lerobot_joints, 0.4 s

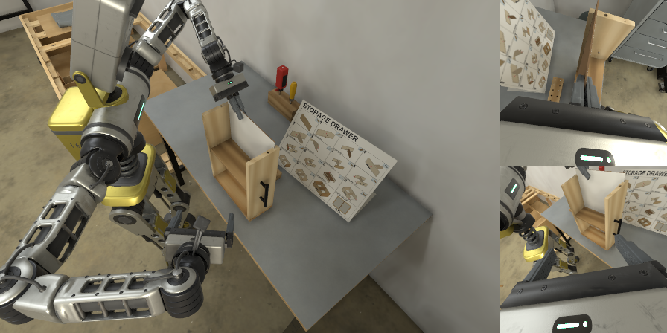R joints 35 102 -29 98 -19 88 99, 331 -344 412, 4 87 -48, 100 -7 -4, 110. L joints 128 48 -113 127 94 -38 28, 413 45 370, 41 -58 -71, -82 -58 0, 3. Torso joints 479. Base. Camera 432 -636 1001, 1 60 -80, 100 -1 0
{"right_j1.pos": 35.2, "right_j2.pos": 101.9, "right_j3.pos": -29.4, "right_j4.pos": 97.7, "right_j5.pos": -18.8, "right_j6.pos": 88.5, "right_j7.pos": 98.8, "right_grip.pos": 100, "left_j1.pos": 128.0, "left_j2.pos": 47.9, "left_j3.pos": -113.4, "left_j4.pos": 127.2, "left_j5.pos": 93.6, "left_j6.pos": -38.5, "left_j7.pos": 28.1, "left_grip.pos": 3, "t1.pos": 478.8, "forward.pos": 0.0, "left.pos": 0.0, "turn_left.pos": 0.0}

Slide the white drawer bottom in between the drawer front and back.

{"right_j1.pos": 35.3, "right_j2.pos": 101.9, "right_j3.pos": -29.3, "right_j4.pos": 97.7, "right_j5.pos": -18.7, "right_j6.pos": 88.6, "right_j7.pos": 98.9, "right_grip.pos": 100, "left_j1.pos": 127.2, "left_j2.pos": 47.4, "left_j3.pos": -116.5, "left_j4.pos": 128.0, "left_j5.pos": 90.2, "left_j6.pos": -35.8, "left_j7.pos": 30.0, "left_grip.pos": 0, "t1.pos": 477.7, "forward.pos": -0.1, "left.pos": -0.1, "turn_left.pos": 0.0}
